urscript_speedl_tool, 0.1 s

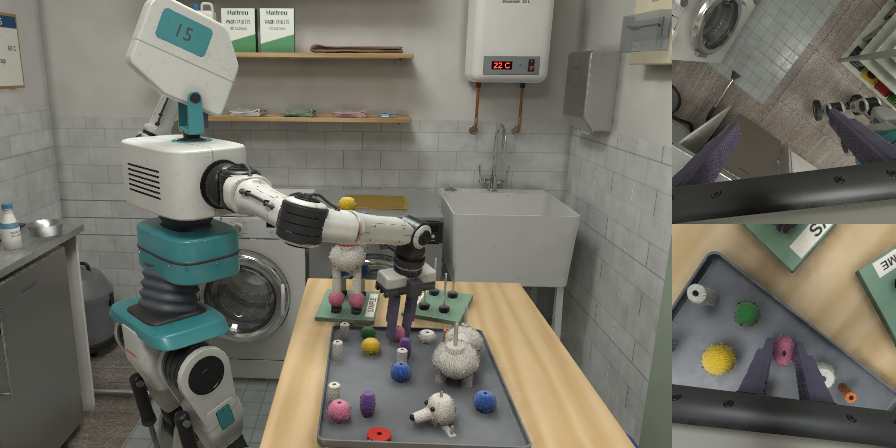R 148 595 1267, -8 98 16, 90 0 44, 29. L -484 183 2041, 0 100 0, 68 0 -73, 128. Base. Camera 621, 0 25 97, 100 -1 0

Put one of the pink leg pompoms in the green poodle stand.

speedl(in_tool([0.026, 0.000, -0.128, 0.00, 0.00, 0.00]), a=5) # right
rq_move(203) # right
speedl(in_tool([0.000, 0.000, 0.000, 0.00, 0.00, 0.00]), a=5) # left
rq_move(0) # left
set_base([0.000, 0.000, 0.00])
